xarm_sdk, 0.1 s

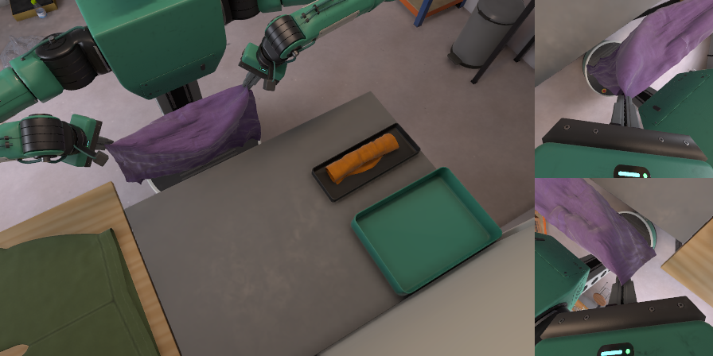R 288 -255 985, -31 34 -89, 58 -67 -46, 2. L 295 146 984, -32 -35 -88, -58 -66 47, 2. Base. Camera 899 -113 1767, -38 19 -91, 49 87 -2
right.set_servo_cartesian([288.4, -255.5, 985.3, -152.3, 0.6, 41.0])
right.set_gripper_position(13)
left.set_servo_cartesian([295.4, 146.3, 983.7, 151.9, 0.3, -41.7])
left.set_gripper_position(17)
base.move(0.0, 0.0, 0.0)

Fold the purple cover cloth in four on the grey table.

right.set_servo_cartesian([288.3, -255.5, 985.5, -152.2, 0.6, 41.0])
right.set_gripper_position(1)
left.set_servo_cartesian([295.4, 146.3, 983.8, 151.8, 0.3, -41.6])
left.set_gripper_position(27)
